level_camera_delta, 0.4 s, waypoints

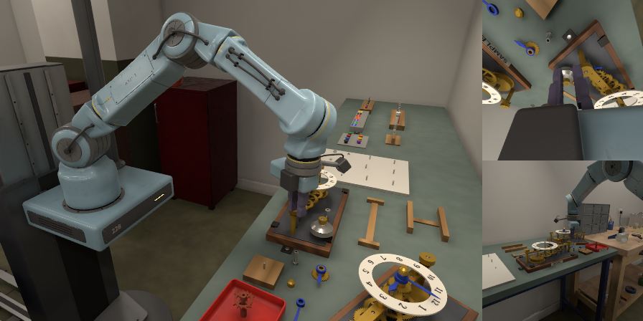R 118 349 536, 0 100 -1, -53 1 85, 15. Base. Camera 461, 0 41 91, 100 0 0

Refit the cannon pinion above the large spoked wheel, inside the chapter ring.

R500553467500441501500 B500500500
